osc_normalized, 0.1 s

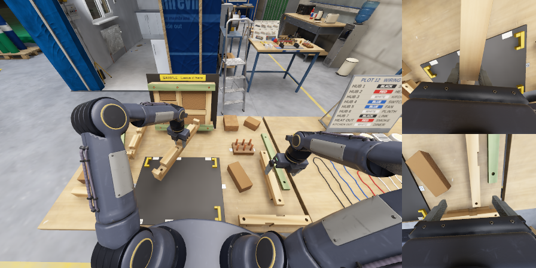R 380 -340 193, 0 0 -100, 0 -100 0, 110. L 533 152 173, 0 0 -100, -38 -92 -1, 38. Base. Head 4 47. Camera 53 5 780, 68 5 -73, 7 -100 0

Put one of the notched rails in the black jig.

[0.000, 0.000, 0.000, 0.000, 0.000, 0.000, -1.00, -0.022, 0.004, -0.012, 0.001, 0.001, -0.223, 0.49, 0.000, 0.000, 0.000, 0.000, 0.000]
